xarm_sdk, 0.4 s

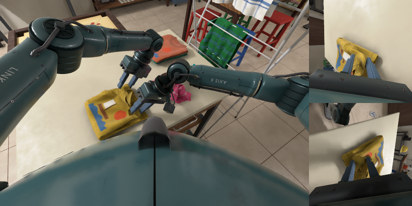R 382 61 829, -16 64 -75, -38 66 64, 34. L 498 124 830, -32 56 -76, 38 -66 -64, 34. Base. Head 0 55. Camera 101 0 1274, 57 0 -82, 0 -100 0
right.set_servo_cartesian([382.4, 60.9, 829.0, 139.6, 7.8, -156.7])
right.set_gripper_position(261)
left.set_servo_cartesian([497.9, 124.0, 829.8, -139.9, 0.0, 29.8])
left.set_gripper_position(266)
base.move(0.0, 0.0, 0.0)
head.move(0.0, 55.1)

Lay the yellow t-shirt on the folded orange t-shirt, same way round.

right.set_servo_cartesian([384.0, 58.6, 833.8, 139.5, 7.8, -156.7])
right.set_gripper_position(260)
left.set_servo_cartesian([498.8, 121.3, 834.5, -139.9, -0.1, 29.6])
left.set_gripper_position(264)
base.move(0.0, -0.1, 0.0)
